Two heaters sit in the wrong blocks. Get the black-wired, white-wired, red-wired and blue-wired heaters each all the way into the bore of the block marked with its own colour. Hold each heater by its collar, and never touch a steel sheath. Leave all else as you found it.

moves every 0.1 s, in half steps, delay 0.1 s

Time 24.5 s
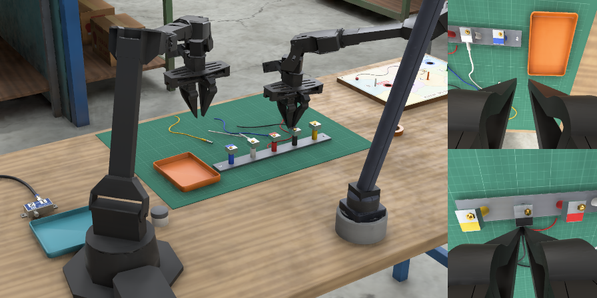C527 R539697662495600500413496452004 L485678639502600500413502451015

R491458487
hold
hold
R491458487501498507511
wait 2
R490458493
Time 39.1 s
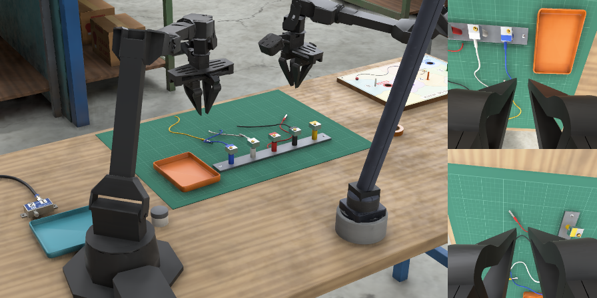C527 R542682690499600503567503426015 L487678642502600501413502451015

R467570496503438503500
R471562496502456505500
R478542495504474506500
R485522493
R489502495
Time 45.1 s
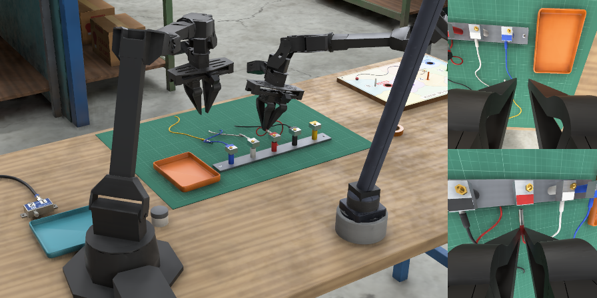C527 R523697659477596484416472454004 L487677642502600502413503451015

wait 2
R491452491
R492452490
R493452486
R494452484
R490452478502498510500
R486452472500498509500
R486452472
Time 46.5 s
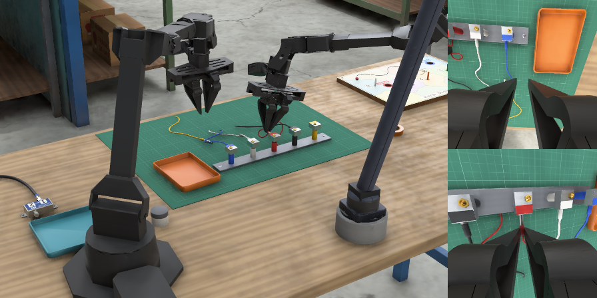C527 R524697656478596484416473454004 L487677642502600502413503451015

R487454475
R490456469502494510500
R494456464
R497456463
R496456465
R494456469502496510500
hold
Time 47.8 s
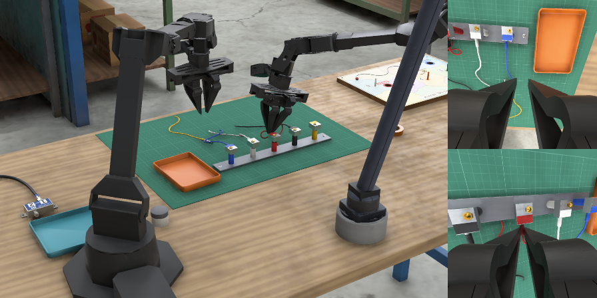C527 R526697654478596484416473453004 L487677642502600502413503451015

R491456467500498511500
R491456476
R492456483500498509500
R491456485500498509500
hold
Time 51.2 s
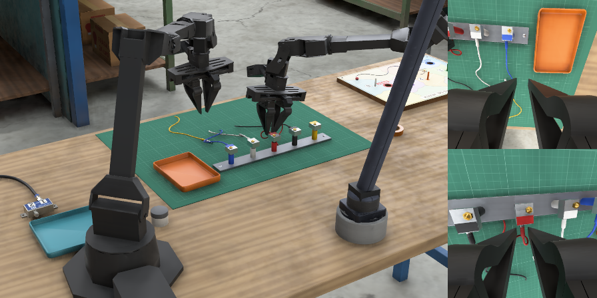C527 R526698654485598491414482452011 L487677642502600502413503451015

hold
hold
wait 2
R487468509503500508500
R488472521504502506500
R486472526
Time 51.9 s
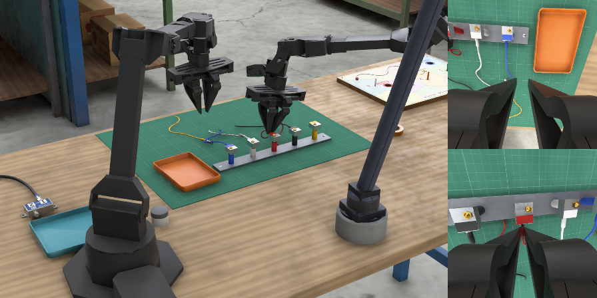C527 R525698654485599491414483452004 L487677642502600502413503451015

R487472529
R486474526
R487474523
R487474518501500507500
R487474514
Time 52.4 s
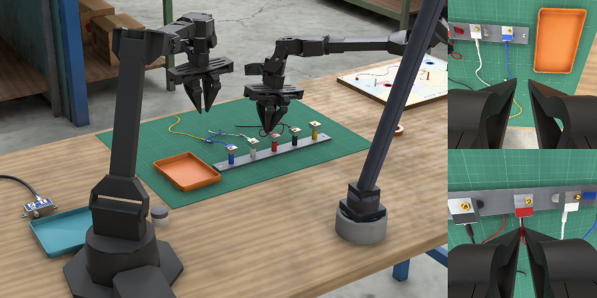C527 R524697656486599492414483452004 L487677642502600502413503451015

hold
R489474510
hold
hold
R486476511
R484476515
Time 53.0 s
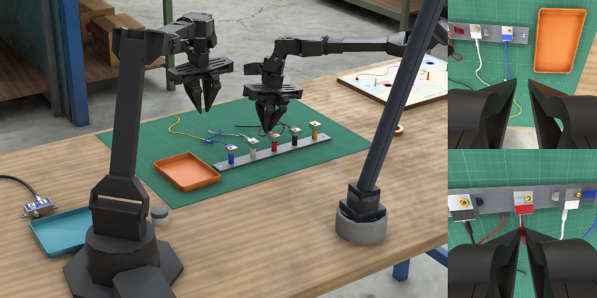C527 R524697657486599492414483452004 L487677642502600502413503451015

R482476520
R480470526
R479444528502500510500
R481414528502502514500
R487392523503504517500
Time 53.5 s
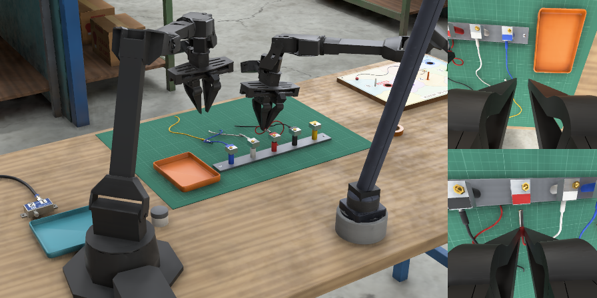C527 R522696659485599492414483452004 L487677642502600502413503451015

R495382515504504520500
R499356506507506527500
R499322506509506537500
R498306514511508543500
R495302526512508547500
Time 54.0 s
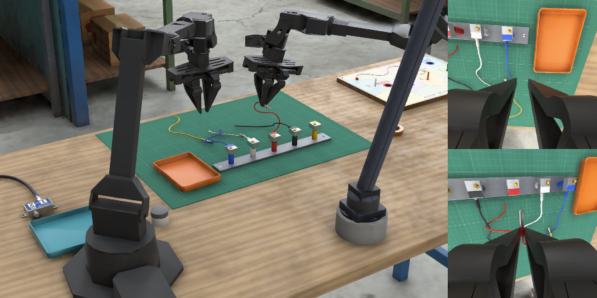C527 R521679661475597495415475453004 L487677642502600502413503451015

R494308541512512547500
R496320557512512547500
R495338568511514544500
R493354574511512544500
R490384575510510540500
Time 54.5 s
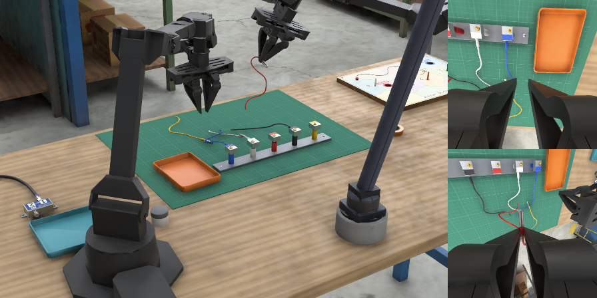C527 R520654669453588502420459457004 L487677642502600502413503451015

R490414570509508533500
R491440558
R492456542
R493472525504502511500
hold
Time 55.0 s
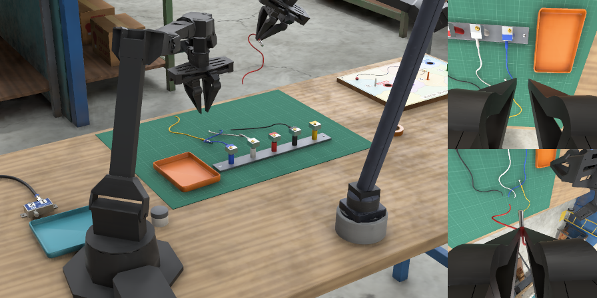C527 R518647680442581507424450459004 L487677642502600502413503451015

hold
hold
R499468506
hold
hold
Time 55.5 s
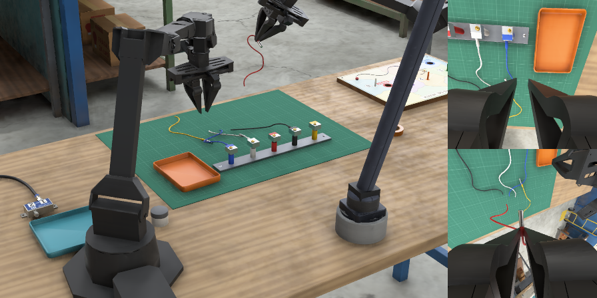C527 R518648680442581507424450459004 L487677642502600502413503451015

hold
hold
hold
hold
hold
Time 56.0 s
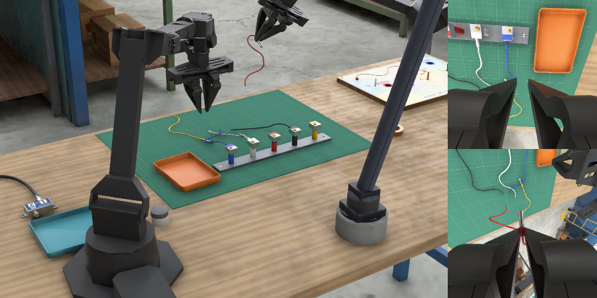C527 R518648680442581507424450459004 L487677642502600502413503451015

hold
hold
hold
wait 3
R498486504500500504500
R498502499499498502500
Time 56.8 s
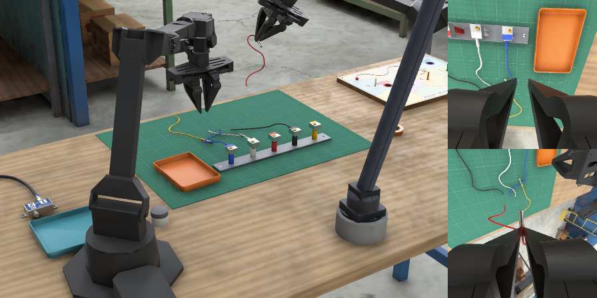C527 R518648680442581507424450459004 L487677642502600502413503451015

R494520495500496500500
R491534491499496497500
R489552491497494497500
R486564487498494495500
R483576484496492494500
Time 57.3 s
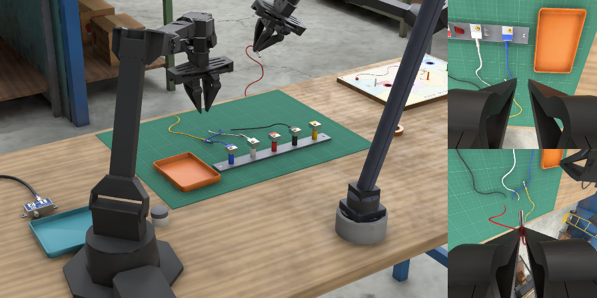C527 R517654680444583506423451458004 L487677642502600502413503451015

R486584478495492491500
R491590467492490488500
R497592457492488483500
R504594443489488480500
R509592432487486475500
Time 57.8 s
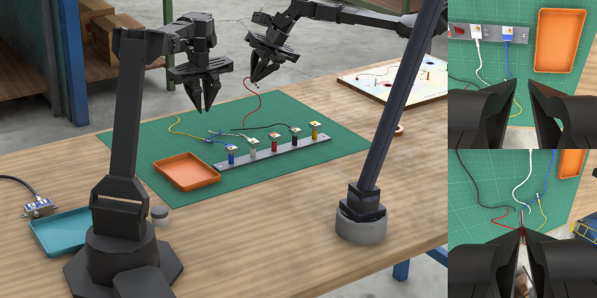C527 R516676677453588499421457457004 L487677642502600502413503451015

R517586424486486474500
R521574424486486474500
R518542431488488479500
R514514440491490485500
R510494454
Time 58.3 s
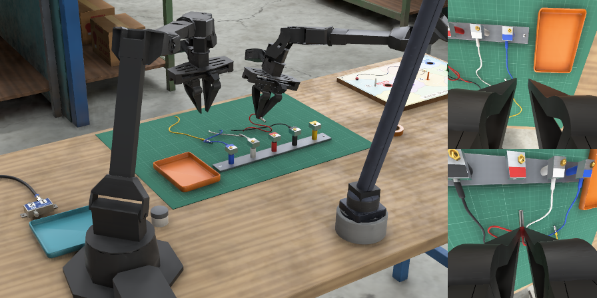C527 R520693664471595487417468454004 L487677642502600502413503451015

R505486465
R505482474
R499470482500500504500
hold
hold
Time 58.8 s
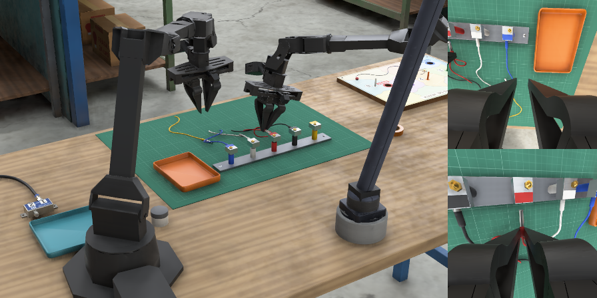C527 R522698659477596484416472453004 L487677642502600502413503451015

hold
R490450493
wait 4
R493448490
R494448489
R495448487
R495450482
R491452476500498511500
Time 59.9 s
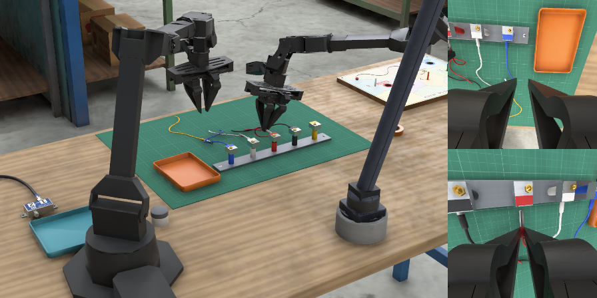C527 R523698658477596484416473453004 L487677642502600502413503451015

R486450467500496511500
R485452469
R487452470500496509500
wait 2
R489462495501500507500
R488470517501502507500
R486472520
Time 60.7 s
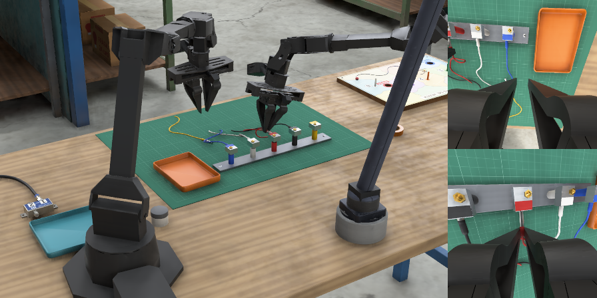C527 R523698657477596484416472454004 L487677642502600502413503451015

R485472518
R487476514501500507500
hold
R490466502503498508500
R492458499
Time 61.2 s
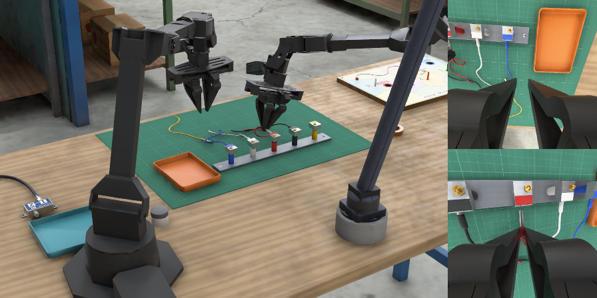C527 R523697659477596484416472454004 L487677642502600502413503451015

R492456494
R493456490502498510500
R494456489
R494454484
R490452478502496510500
R487452470500496509500
R489454471
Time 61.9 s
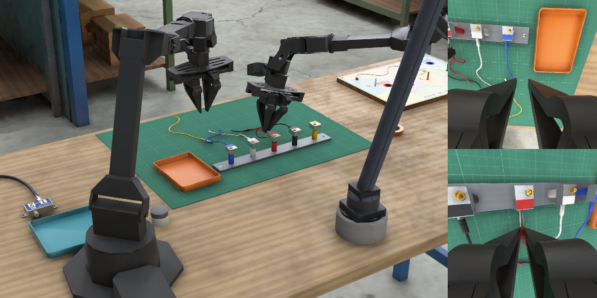C527 R523698657477596484416472454004 L487677642502600502413503451015

R492456474500496509500
hold
R490456474
hold
hold
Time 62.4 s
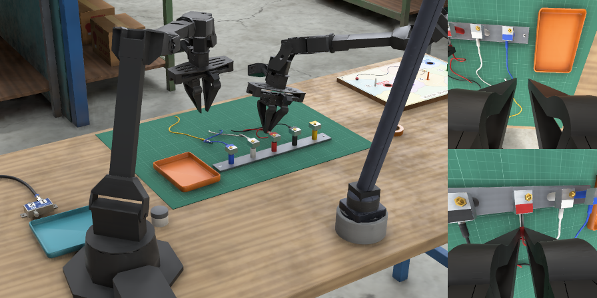C527 R524698657477596483416472454004 L487677642502600502413503451015

R489456475
R491454472503494508500
R493456468
R492456465505496509500
hold
hold
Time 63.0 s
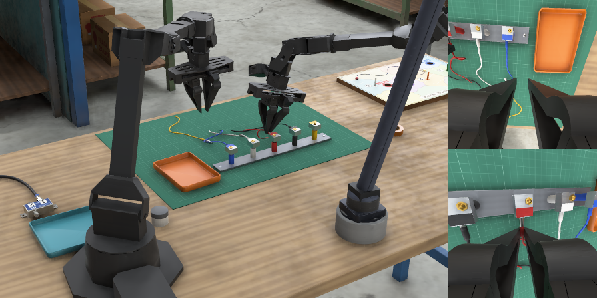C527 R524698656477596484416472453004 L487677642502600502413503451015

hold
R490456469
R490454469500496509500
R493456466
R494456464
hold
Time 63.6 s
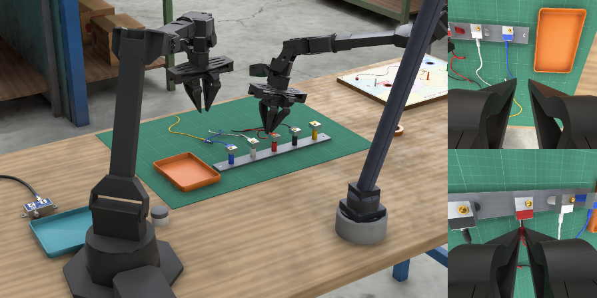C527 R525698655477596485416473453004 L487677642502600502413503451015

R491458472
R490458474
hold
hold
R490458474
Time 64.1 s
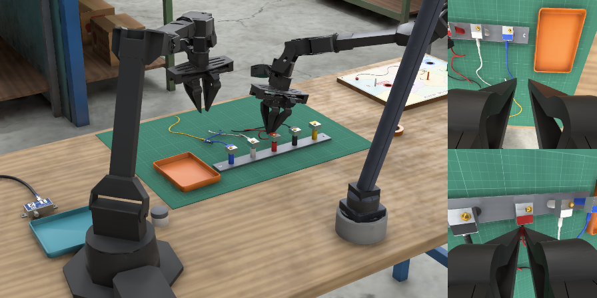C527 R525698654477596485416472453004 L487677642502600502413503451015

R491458472
R493456468
hold
R492454479502498510500
R491454487
R490454489
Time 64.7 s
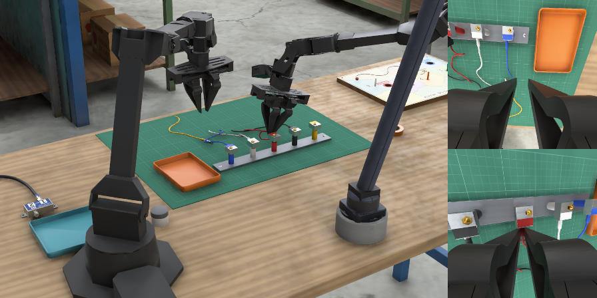C527 R526698653477596485416472453004 L487677642502600502413503451015

hold
hold
R490454489503498508511
hold
hold
hold
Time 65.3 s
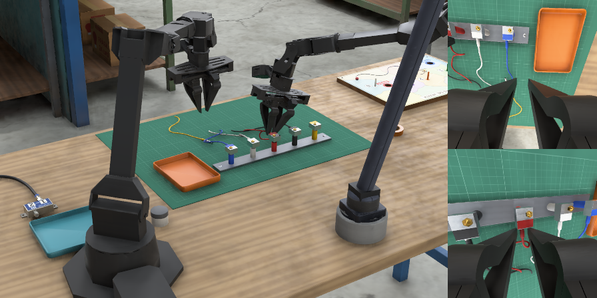C527 R526698653477596485416473453015 L487677642502600502413503451015

hold
hold
R488438501503500512500
R491424511503502512500
R498412519507502508500
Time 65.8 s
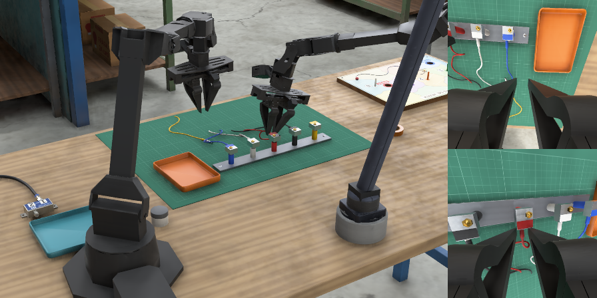C527 R526697653477596485416473453015 L487676642502600502413503451015

R510410526511502500500
R526422536517502488500
R538440542521502477500
R545454547524502471500
R546468545524502471500
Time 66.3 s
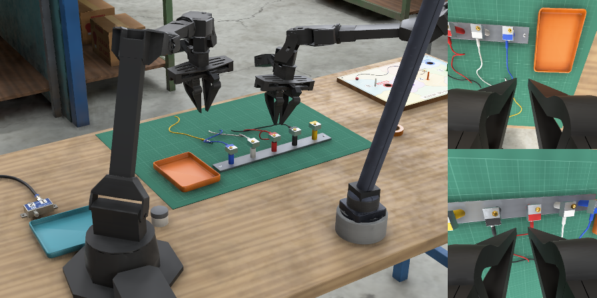C527 R532691657488599493414486451015 L487676642502600502413503451015

R535490534519502478500
R523500521513502486500
R508502510
R501500503
R498498499502500501500
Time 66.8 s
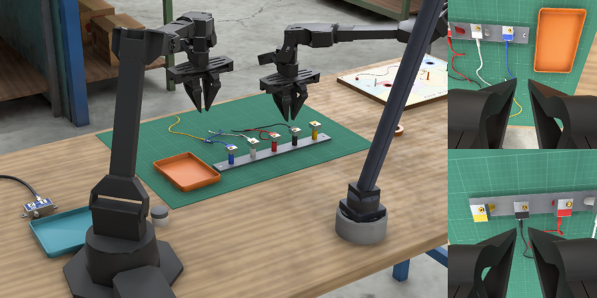C527 R538692662502600502413503451015 L487676642502600502413503451015

hold
hold
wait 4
R496492498
R497498501501500503500
R497506501
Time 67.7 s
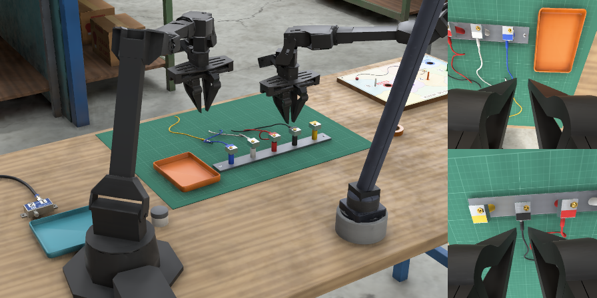C527 R538693662503600502413503451015 L487676642502600502413503451015

R498510504
R498510504
R498506505
hold
hold
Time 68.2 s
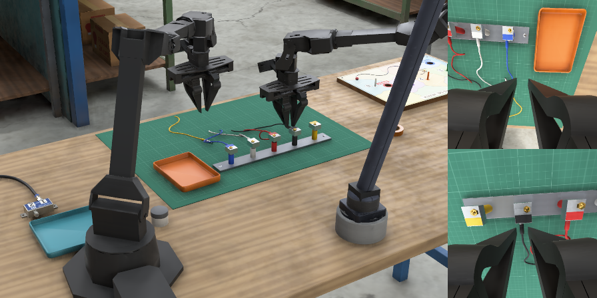C527 R538696662503600502413503451015 L487676642502600502413503451015

hold
hold
R496482505500500504485
R494474504502500505500
hold
R494472504501500507500
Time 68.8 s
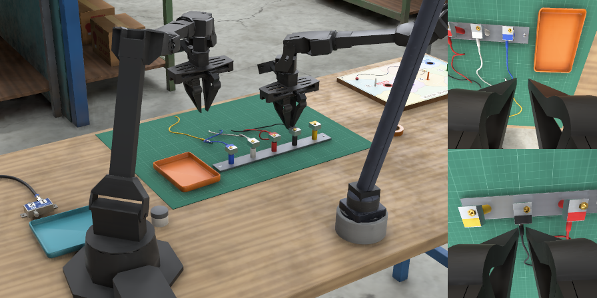C527 R538697662503600502413504451005 L487676642502600502413503451015

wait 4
R492466490501498507500
R493462477499498508500
R493462473
R493462473
R491460481
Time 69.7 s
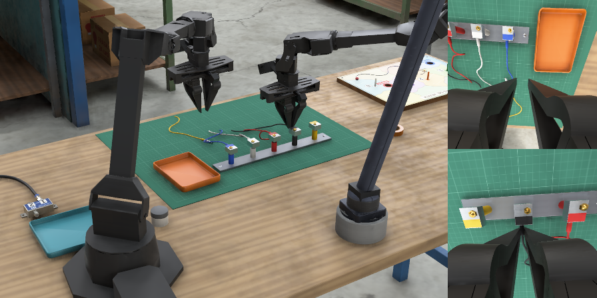C527 R539697662503600501413503451004 L487676642502600503413503451015

R491460485503498508500
R491460487
hold
hold
R491460487501498507511
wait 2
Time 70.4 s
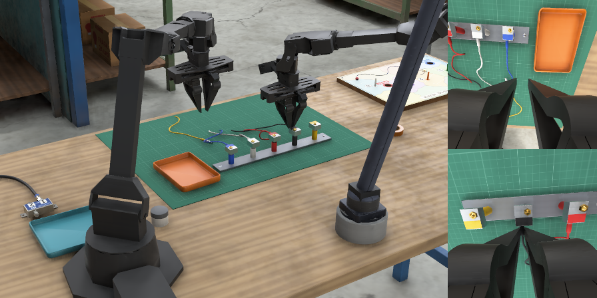C527 R539697662503600502412503452005 L487676642502600503413503451015

hold
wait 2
R489440495504500511500
R489420500503500512500
R499390513
R506362529
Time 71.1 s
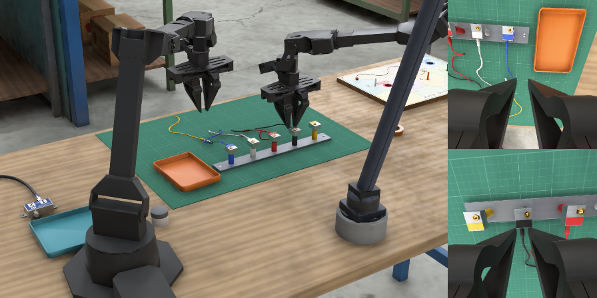C527 R539695661504600502413504452015 L487676642502600503413503451015

R513348550
R520346568505504513500
R520364566
R519384550
R511410529
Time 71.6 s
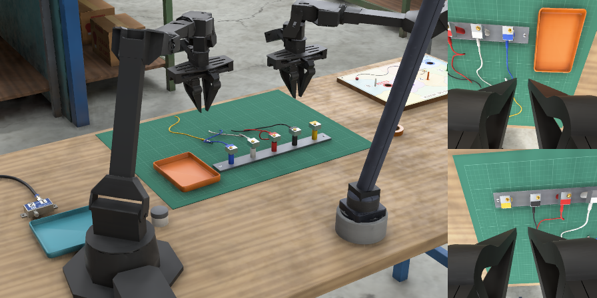C527 R543677669503600502412503452015 L487676642502600503413503451015

hold
hold
hold
hold
hold
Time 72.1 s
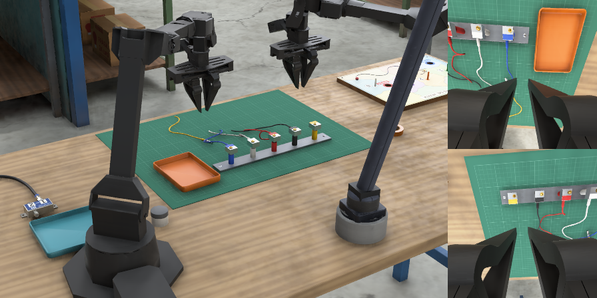C527 R544674671503600502412503452015 L487676642502600503413503451015

hold
hold
hold
hold
hold
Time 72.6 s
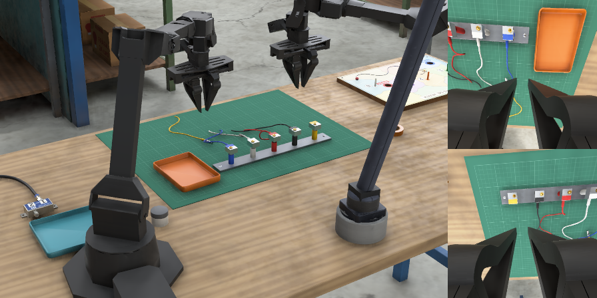C527 R544673671503600502412503452015 L487676642502600503413503451015

done
